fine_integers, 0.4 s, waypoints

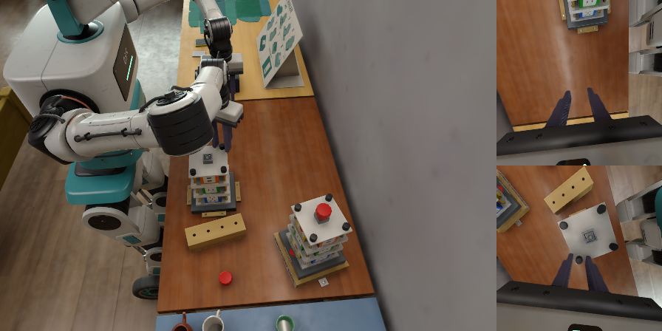R 361 -75 199, 0 0 -100, -86 50 0, 31. L 380 150 179, 0 0 -100, -100 0 0, 41. Base. Camera 391 -721 931, 5 61 -79, 100 -9 -1
36112,-7467,19920,15658,-27229,15,3064,37974,15002,17890,-22153,22263,35,4119,0,0,0

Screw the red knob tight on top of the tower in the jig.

36109,-7760,22037,15655,-27234,5,3039,37956,15018,17914,-22153,22263,36,4119,5,0,5
